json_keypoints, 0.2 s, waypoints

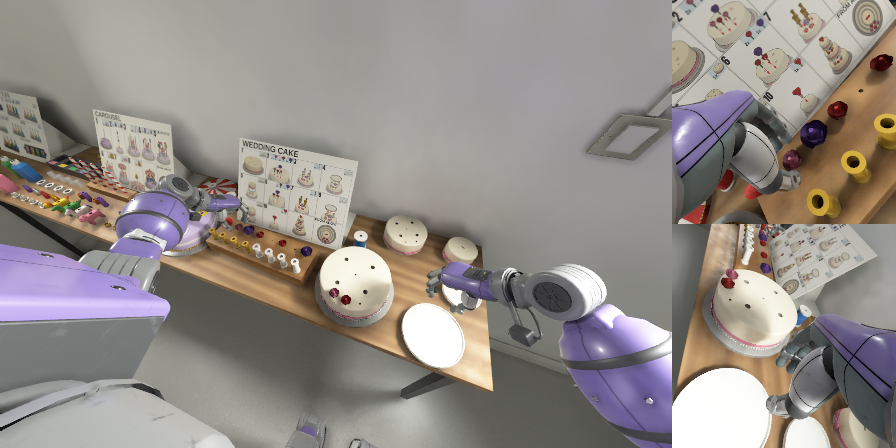R 385 -132 138, 0 0 -100, 50 86 0, 38, tips 15 21 124, 24 73 125, 6 73 125, -10 40 66. L 460 515 73, 0 0 -100, -93 37 0, 35, tips 15 -22 124, 23 -72 125, 7 -72 125, -10 -40 66. Base. Head 20 48. Camera 99 27 636, 63 23 -74, 34 -94 0
{"right": {"points": [385.3, -132.0, 257.8, 370.5, -156.7, 137.8, 399.5, -107.0, 137.8], "thumb": [15.3, 20.6, 124.2], "index": [23.6, 73.0, 125.3], "middle": [6.1, 73.4, 125.2], "ring": [-10.2, 40.2, 66.3]}, "left": {"points": [460.1, 515.2, 193.2, 434.6, 525.3, 73.2, 486.0, 504.9, 73.2], "thumb": [14.8, -21.8, 124.1], "index": [23.3, -72.4, 125.0], "middle": [6.6, -71.9, 125.2], "ring": [-9.8, -40.4, 65.6]}, "base": [0.0, 0.0, 0.000], "head": [0.351, 0.839]}

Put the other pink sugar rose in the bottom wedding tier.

{"right": {"points": [384.2, -132.8, 257.9, 370.2, -156.8, 137.6, 399.9, -107.0, 138.2], "thumb": [15.2, 19.9, 124.4], "index": [23.7, 72.8, 125.0], "middle": [6.1, 73.2, 125.2], "ring": [-9.7, 40.2, 66.2]}, "left": {"points": [461.5, 514.3, 182.2, 434.8, 524.2, 62.4, 486.5, 504.2, 62.0], "thumb": [14.0, -21.4, 124.1], "index": [23.3, -72.3, 125.0], "middle": [6.6, -72.7, 124.9], "ring": [-9.8, -40.8, 65.2]}, "base": [0.1, -0.3, 0.000], "head": [0.340, 0.836]}
